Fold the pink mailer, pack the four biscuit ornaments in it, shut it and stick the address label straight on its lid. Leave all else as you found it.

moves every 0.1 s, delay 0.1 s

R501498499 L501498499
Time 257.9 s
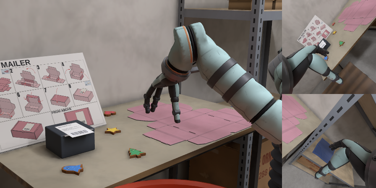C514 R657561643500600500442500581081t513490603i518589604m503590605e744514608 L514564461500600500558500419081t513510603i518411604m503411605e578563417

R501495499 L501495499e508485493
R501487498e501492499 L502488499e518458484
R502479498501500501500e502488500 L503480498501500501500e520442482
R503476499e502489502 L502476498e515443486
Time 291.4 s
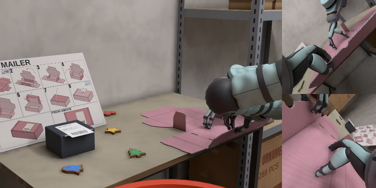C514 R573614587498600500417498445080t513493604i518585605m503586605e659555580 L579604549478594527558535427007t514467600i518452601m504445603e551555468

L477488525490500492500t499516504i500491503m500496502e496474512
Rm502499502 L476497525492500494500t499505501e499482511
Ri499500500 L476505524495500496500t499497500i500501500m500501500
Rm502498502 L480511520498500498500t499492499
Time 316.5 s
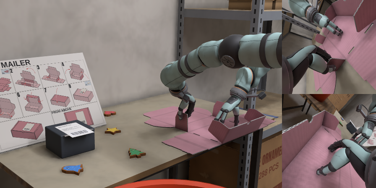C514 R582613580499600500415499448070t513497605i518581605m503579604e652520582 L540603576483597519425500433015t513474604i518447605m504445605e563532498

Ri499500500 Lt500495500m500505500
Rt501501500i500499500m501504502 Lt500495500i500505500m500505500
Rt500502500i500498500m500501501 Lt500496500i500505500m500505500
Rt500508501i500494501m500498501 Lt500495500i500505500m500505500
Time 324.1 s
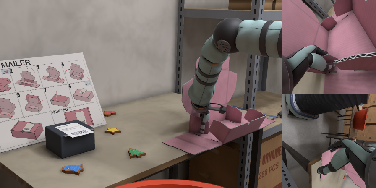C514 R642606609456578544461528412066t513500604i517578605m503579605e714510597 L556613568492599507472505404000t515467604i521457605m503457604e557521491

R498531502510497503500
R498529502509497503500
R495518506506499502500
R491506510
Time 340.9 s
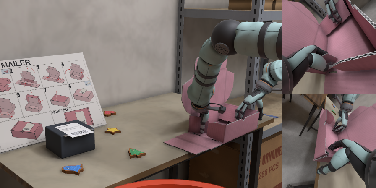C514 R605608588502600502403503477073t512499605i518580605m503589605e696543598 L556613569493599508473506404000t515466604i521456605m503456604e556522490

R496500502501490500500t500506500i500495501m500498500
R496500502502489500500t500503500m500499500
R496501501503489501500t500503500i500497500m500498500
R496501500504489501500t500503500i500496500m500497500
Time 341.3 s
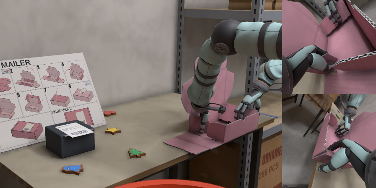C514 R604608589501600505408503461063t513506605i518576606m503586606e693544597 L556613569493599508473506404000t515466604i521456605m503456604e556522490

R497501500505489501500
R497500500505489501500t500502500i500497500m500498500
R497500500504489501500t500503500i500496500m500498500
R496501500504489501500m500498500
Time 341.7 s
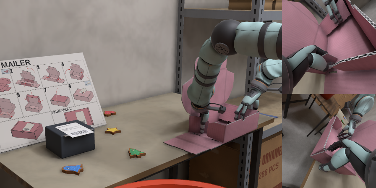C514 R602608589498599512416504446057t513509605i518574606m503584605e691546597 L556613569493599508473506404000t515466604i521456605m503456604e556522490

R496501500505489501500t500502499i500496500m500498500
R497500500504492501500t500503499i500496500m500497500
R499500500502496500500t500503499i500496500m500496500
R500501501t500504500i500495500m500496500
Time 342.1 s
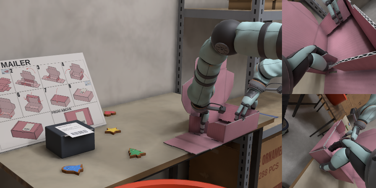C514 R601609589494598517425506434052t513511605i518571606m504582605e689547596 L556613569493599508473506404000t515466604i521456605m503456604e556522490

Rt500504500i500494500m500496500
R500501502t500504500m500496500
R500501502t500504499i500494499m500496499
Rt500504499i500493499m500496499
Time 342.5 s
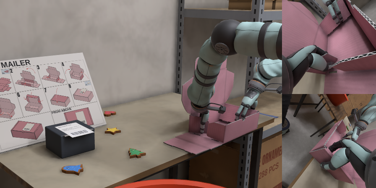C514 R601609590493598518426507433044t513516604i518568606m504577605e689547596 L556613569493599508473506404000t515466604i521456605m503456604e556522490

R500500502499500501500t500504499m500497500
Ri500494500
Rt500504499i499494499m500498500
R500499501499500501500t500504500i499493499m500497500
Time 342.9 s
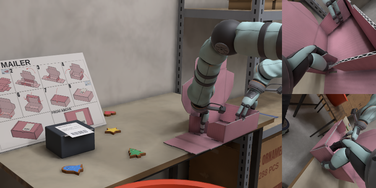C514 R601609590493598517426506433036t513520604i518565605m504572605e690548596 L556613569493599508473506404000t515466604i521456605m503456604e556522490

R501499501t500505500i499493499m500497500
R501499501t500507499i500492499m500497500
R500500501499500501500t501508499i500492499m500497500
R500500501498499502500t501509498i500491499m500496500
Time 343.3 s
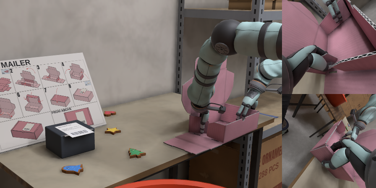C514 R601609591492598516426504433031t513522604i517562605m504569605e691548596 L556613569493599508473506404000t515466604i521456605m503456604e556522490

R501499501496499504500t501510497i500491498m500496499
R501499501495499505500t501511497i500491498m500496499
R501500502494498506500t501512497i500491498m500496500
R501499502494498506500t501513497i500490498m500497500
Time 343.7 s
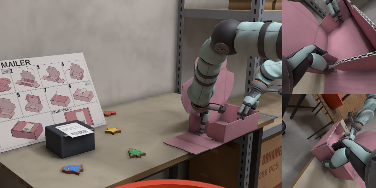C514 R602609591486598510427497432023t513525603i518557605m504564604e693550595 L556613569493599508473506404000t515466604i521457605m503456604e556522490

R501499501494499506500t501513496i499488497m500497500
R500500501495499506500t501514495i499486496m500497499
R500500501495498506500t501515495i499484495m500497499
R500499501495499505500t501516494i499483495m500497499e502505498
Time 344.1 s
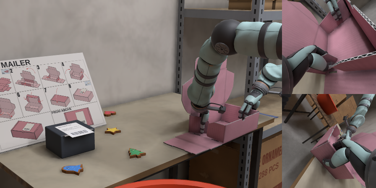C514 R602609592476597501429484431019t513528603i518558605m504560604e696555594 L556613569493599508473506404000t515466604i521457605m503456604e556522490

Rt501517494
Rt501518493i500482494m500497499
Rt501519493i500481494
Rt502520492i499480493m500497499
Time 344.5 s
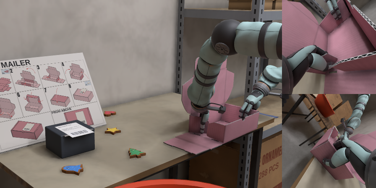C514 R602609592472596497431478431017t513528603i518558606m504559604e697556594 L556613569493599508473506404000t515466604i521457605m503456604e556522490

hold
Rt502522491i499479492m500496499
R499500500
Rt502523490i499478492m500496499
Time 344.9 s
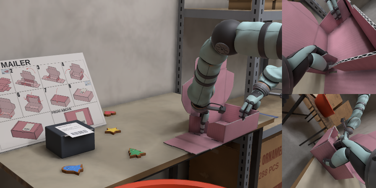C514 R602609592472596497431478431017t513528603i517557606m504558603e697556594 L556613569493599508473506404000t515466604i521457605m503456604e556522490

Rt502524489i499477491
hold
Rt503525488i499476490m500495498
R499500499500499500500t503526487i497475490
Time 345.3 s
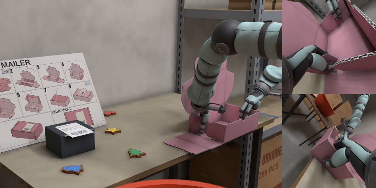C514 R602609592472596497431478431016t513529603i520557606m504558604e697556594 L556613569493599508473506404000t515466604i521457605m503456604e556522490

hold
Rt504527486i503476490m500496499
Rt504528486
hold
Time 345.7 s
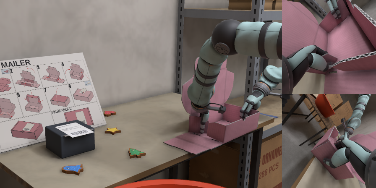C514 R603609592472596497431478431010t512530602i514552604m504554602e697556594 L556613569493599508473506404000t515466604i521457605m503456604e556522490

R496498498502501498500t505530484i503481491m500495499
R495498497504501496500t504531483i503480491
R495499496505501495500t504531482i502480490
R495499495505501494500t502522490i501486494m500499500
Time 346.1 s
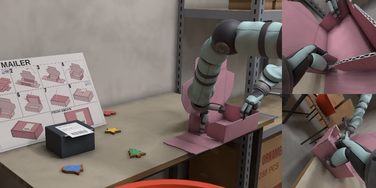C514 R603609592475597501430482431004t513532603i516548604m503550602e697555594 L556613569493599508472505404000t515466604i521457605m503456604e556522490

R494499494504501494500t500507497i499496498m500501500
R494500495504501495500t499501500i498500500
R495500495505501495500t499502499i498502500m500502500
R495500496505501495500m500501500
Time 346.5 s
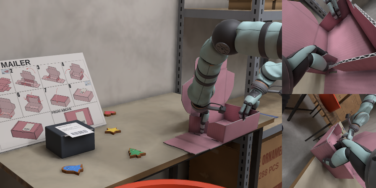C514 R602609591483598508427493432008t513527604i516546603m503551602e694551595 L556613569493599508472505404000t515466604i521457605m503456604e556522490

R495501496505501494500i499502500m500501500
R496500496505501494500t500504498i499504500m500504500
R496500496504501495500t500496499i500510501m500510502
R496500497504501496500t500500499i501506501m500506502
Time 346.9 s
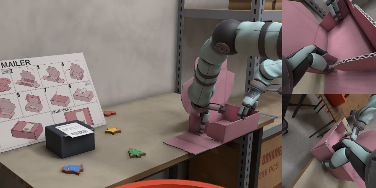C514 R601609590492598516426505433015t512523604i515549603m503553602e690547596 L556613569493599508472506404000t515466604i521457605m503456604e556522490

R497500499t500500499i502505501m500504502
R499499501499500500500t500501500i502501501m500500502
R500499502498500501500t500500501i502501501m500498502
R500500502498500502500i501497501m500497501
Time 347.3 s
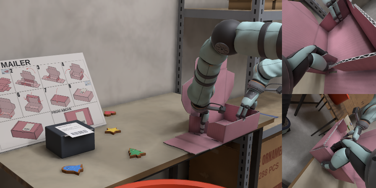C514 R601609590495598519426509433027t513519604i517557605m503560604e688546596 L556613569493599508472506404000t515466604i521457605m503456604e556522490

Rm500495500
R500499501t501507499i500496499m500498499
R501499501t502522494i500488496m500494498
R501500501499499501500t500506500i500495500m500495500
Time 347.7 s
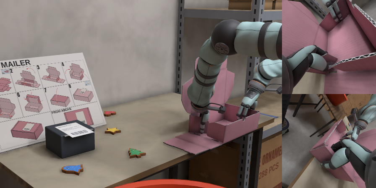C514 R601609590493598517426506433023t512519605i518554606m503556605e689547596 L556613569493599508472506404000t515466604i521457605m503456604e556522490

Rt500497500m500497501
R499499499499500501500i500500502m500497501
R499499500t500497500i500496500m500496500
R500500501499500501500i500494500m500495500
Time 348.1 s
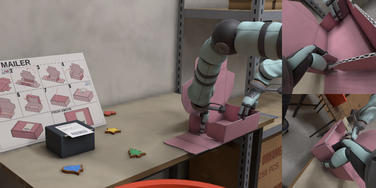C514 R601609591491598516426504433015t513522604i518548605m503551605e691547596 L556613569493599508472506404000t515466604i521457605m503456604e556522490

R501500502497499503500i500495500m500495500
R501499502494498505500m500495500
R501500502494498506500t500506499i500495498m500499499
R501500502494499507500t501517496i499488495m500496498
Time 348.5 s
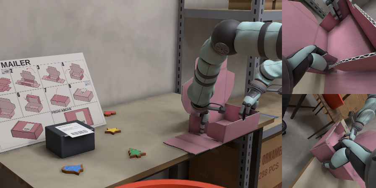C514 R602609591487599511427497432011t513521604i518544606m503545605e692549596 L556613569493599508472506404000t515466604i521457605m503456604e556522490

R501499502494499507500t503530488i498480489m501492495
R502499502494499506500t505538479i496473482m501488492
R502499502494498506500i496472482m501488492
R501499502495498506500i496470481m500486492
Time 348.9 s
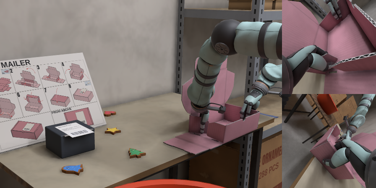C514 R602609591476597501429484431003t512528603i518543605m504544604e696554594 L556613569493599508472506404000t515466604i521457605m503456604e556522490

R500499501497499504500t506535480
hold
hold
hold
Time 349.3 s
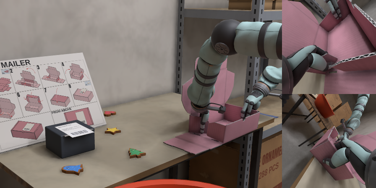C514 R602609591471596496432476431003t513528603i518543606m505544605e697557593 L556613569493599508472506404000t515466604i521457605m503456604e556522490

hold
R500500500503501496500
R499502500508502491500t505533482i496472482m499487492e492483506
R499503499509502489500t505531483i496472483
R499505499509503489500t505530485i496473484
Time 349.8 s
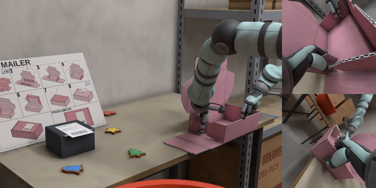C514 R602609591477597503429485431003t513528603i518543606m505544605e696554594 L556613569493599508472506404000t515466604i521457605m503456604e556522490

R499506500510503489500m499488493
R500507500510502489500i497475485m499489494
R500509500510502488500
R501510501510503488500i497476486m499491495
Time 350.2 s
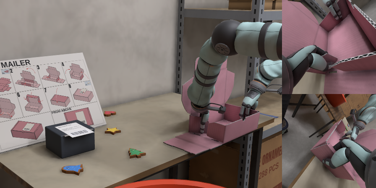C514 R602610591492598517426506433003t513527604i518542605m505543604e690546596 L556613569493599508472506404000t515466604i521456605m503456604e556522490

R501511501510503488500m499492496
R502511502510502489500t505533484i497478487
R502511503506501493500t505533484
R503510504
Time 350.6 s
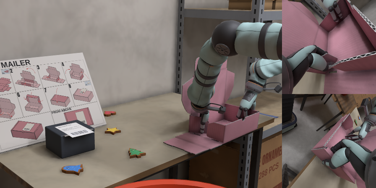C514 R601610591508595531426527438004t512524604i518541605m501543603e682541596 L556613569493599508473506404000t515466604i521456605m503456604e556522490

hold
hold
R503509504t502518494i498489495m502496498
R503508504502501497500t500501500i500499500m500499500
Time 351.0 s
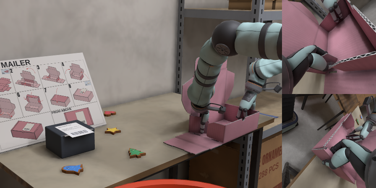C514 R601610591509594532427528438005t512524604i518540605m501543603e682541596 L556613569493599508472506404000t515466604i521456605m503456604e556522490

Rt500499500i499501500m500501500
R504506504t500501500i497499499m500499500
R503504504t500501500i499498499m500499500
R502503503t500501500i499499499m500500499 L501511498t500485494i495511495m501504498
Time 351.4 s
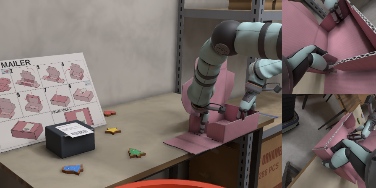C514 R602611591511594532427529439009t511522604i519543606m501545604e681541596 L556613569494599508472506404000t515466604i521456605m503456604e556522490

R502502503t501495500i500507499m499508500 L502505497t500495499i498503499m500501500
R502501504500501500500t501498500i500509498 L502499495499502501500t501501500i501500500m500499500
R502496503495500505500t502495501i500515496m500512501 L501496494499508500500t502501500i502499500
R502489501490499510500t501498501i499514497m502505501 L500495492498515500500t501499499i501501499m500501499
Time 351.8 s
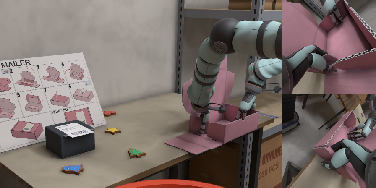C514 R602612592510595531426528439019t512519604i518550604m500551604e682541596 L556613568494600507469505405000t515468605i521455606m503455605e556521490

R502487500489499512500t501499500i499508500m502504501 L499494491498518501500t500499500i501500500m500500499
R502485500489500511500i500502502m502503501 L498494491497518500500t500501500i501498500m500498500
R500478501493501507500t500501500 L497493491497517499500t499508499i501489499m500491500
R497472500497501502500t500499500i500501501m501505500e499487503 L496492493498515500500t499504500i499495500m500496501
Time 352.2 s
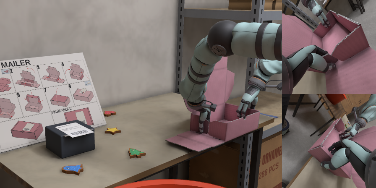C514 R602605592494599516424506436029t513518604i518560604m503558605e690543597 L555611564495600505445502416003t515469605i522454606m503453604e554522487

R493474498497502499500i500502501e492485502 L495491494499514500500t499507500i498493500m500493501
R490479497496503498500t500498500i500503501m500504500 L496488493499513500500t499503500i497497500
R486485495496503498500t500497500i500503500m500504500 L498474491499509501500t499505500i498494500m500494500
R482490493497503499500 L499461490501505502500t499502500i498498500m501498500
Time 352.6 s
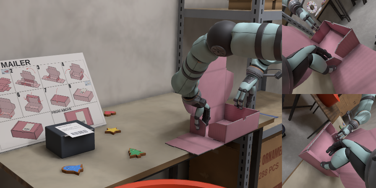C514 R599596592495599512422503438033t513517604i518562605m503562605e689538598 L553607562496600504431500428017t514476604i520446605m503446605e554522487

R481494493497503499500t500495500i500504500m500504500 L500465485503504504500t499505500i499494500m501495500
R480498492497503499500t500498500i500502500m500502500 L499475480504506506500t499503500i499498500m500498500
R479502492497503499500t500494500i500505500m500505500 L498485476504508507500t500507500i499494500m500494500
R481506493497503499500t500498500i500502500m500502500 L498493472504508507500t500502500i499498500m500498500
